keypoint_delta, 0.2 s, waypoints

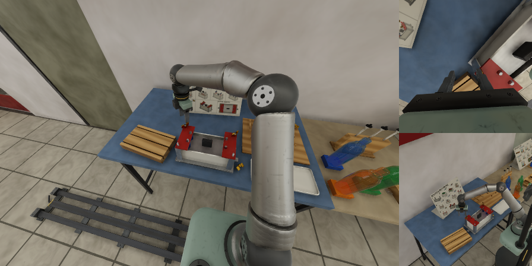R -79 474 513, 0 100 0, 52 0 -85, 51. Base. Head 12 50. Camera 1449, 0 76 65, 100 0 0

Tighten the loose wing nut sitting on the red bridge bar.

R511500483497500504502500496 B500500500
